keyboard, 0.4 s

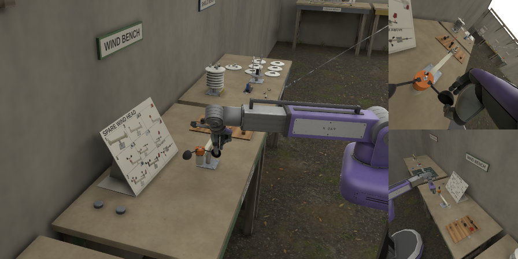R 116 773 1396, 5 100 -2, 30 1 95, 32, tips 15 24 121, 23 71 123, 7 71 123, -9 31 78, -18 32 70. Base. Camera 938, 1 44 90, 100 -2 0

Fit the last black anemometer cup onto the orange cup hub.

> d4 r36 w17 i1 q4
